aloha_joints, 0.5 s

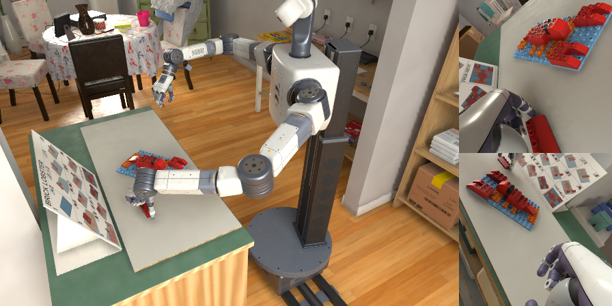R joints 76 66 -76 98 98 -57 -22, 563 -286 126, 0 0 -100, 64 77 0, 21, tips 17 22 107, 17 72 108, 6 44 74, -10 40 66, -21 39 60. L joints 71 46 -78 64 109 -59 -55, 650 275 28, -1 0 -100, -45 89 0, 52, tips 15 -1 124, 15 -92 126, 6 -44 74, -10 -40 66, -21 -39 59. Torso joints 663. Base. Camera 497 1186 888, -12 -80 -58, -99 16 -1
[1.244, 0.798, -1.364, 1.125, 1.901, -1.028, -0.959, 0.54, 0.015, -0.001, 0.124, 0.015, -0.092, 0.126, 0.006, -0.044, 0.074, -0.010, -0.040, 0.066, -0.021, -0.039, 0.059, 1.330, 1.147, -1.326, 1.712, 1.708, -1.000, -0.389, 0.22, 0.017, 0.022, 0.107, 0.017, 0.072, 0.108, 0.006, 0.044, 0.074, -0.010, 0.040, 0.066, -0.021, 0.039, 0.060, 0.663, 0.000, 0.000, 0.000]

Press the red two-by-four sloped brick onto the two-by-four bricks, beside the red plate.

[1.244, 0.798, -1.364, 1.126, 1.899, -1.027, -0.958, 0.43, 0.015, -0.009, 0.124, 0.015, -0.085, 0.125, 0.006, -0.044, 0.074, -0.010, -0.040, 0.066, -0.021, -0.039, 0.059, 1.329, 1.147, -1.326, 1.712, 1.709, -1.000, -0.389, 0.22, 0.017, 0.021, 0.107, 0.016, 0.072, 0.107, 0.006, 0.044, 0.074, -0.010, 0.040, 0.065, -0.021, 0.039, 0.060, 0.663, 0.000, 0.000, 0.000]
